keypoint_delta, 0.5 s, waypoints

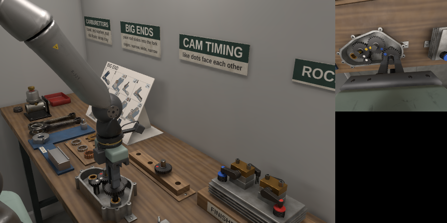R -155 496 702, 0 100 0, 60 0 -80, 16. Camera 597, 0 38 93, 100 1 0

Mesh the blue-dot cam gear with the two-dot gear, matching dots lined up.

R500510500510500487491500513
